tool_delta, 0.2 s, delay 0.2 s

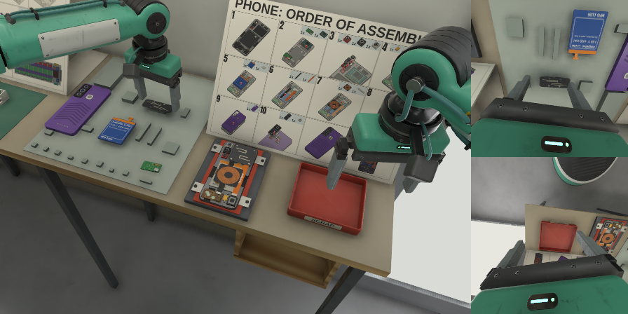R 227 428 318, 0 100 0, -100 0 2, 110. L -153 548 628, 0 100 0, -91 0 42, 79. Camera 594, 3 77 64, 100 -5 0

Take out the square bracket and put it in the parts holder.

R500500500500500500500 L523458488500500534475
